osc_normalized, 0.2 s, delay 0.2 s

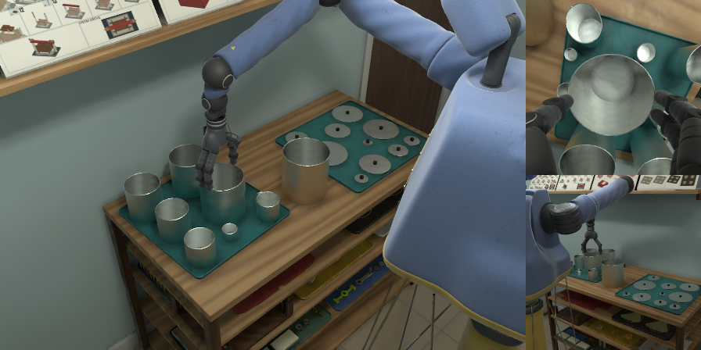R 772 26 1026, -1 1 -100, 0 100 1, 123, tips 0 -73 176, 15 72 178, -15 72 178. Base. Camera -87 1060 2081, 43 -65 -63, -83 -55 -1

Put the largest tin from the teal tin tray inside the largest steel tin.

[0.000, 0.000, 0.000, 0.000, 0.000, 0.000, -0.62, 0.000, 0.000, 0.000, 0.000, 0.000, 0.000, 0.000, 0.000, 0.000, 0.000, 0.000, 0.000]
